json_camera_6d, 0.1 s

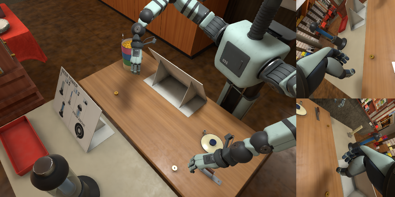R -52 -151 1023, -3 63 77, -11 77 -63, 30, tips 13 18 104, 18 61 106, 3 60 105, -11 61 102. L 201 272 773, -4 63 77, 100 5 1, 31, tips 13 -18 104, 18 -61 105, 3 -60 105, -11 -61 102. Base. Camera 979, 2 -63 -77
{"right": {"position": [-0.052, -0.151, 1.023], "rotation": [0.993, 0.107, -0.051, -0.115, 0.767, -0.631], "gripper": 0.030, "thumb": [0.013, 0.018, 0.104], "index": [0.018, 0.061, 0.106], "middle": [0.003, 0.060, 0.105], "ring": [-0.011, 0.061, 0.102]}, "left": {"position": [0.201, 0.272, 0.773], "rotation": [0.035, -0.774, 0.633, 0.999, 0.053, 0.010], "gripper": 0.031, "thumb": [0.013, -0.018, 0.104], "index": [0.018, -0.061, 0.105], "middle": [0.003, -0.060, 0.105], "ring": [-0.011, -0.061, 0.102]}, "base": [0.000, 0.000, 0.000]}

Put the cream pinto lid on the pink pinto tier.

{"right": {"position": [-0.053, -0.152, 1.024], "rotation": [0.993, 0.106, -0.052, -0.115, 0.766, -0.632], "gripper": 0.030, "thumb": [0.012, 0.018, 0.104], "index": [0.018, 0.061, 0.106], "middle": [0.003, 0.060, 0.105], "ring": [-0.010, 0.061, 0.102]}, "left": {"position": [0.200, 0.270, 0.774], "rotation": [0.035, -0.771, 0.636, 0.999, 0.052, 0.008], "gripper": 0.031, "thumb": [0.013, -0.017, 0.104], "index": [0.018, -0.061, 0.106], "middle": [0.003, -0.060, 0.105], "ring": [-0.011, -0.061, 0.102]}, "base": [-0.005, 0.019, 0.007]}
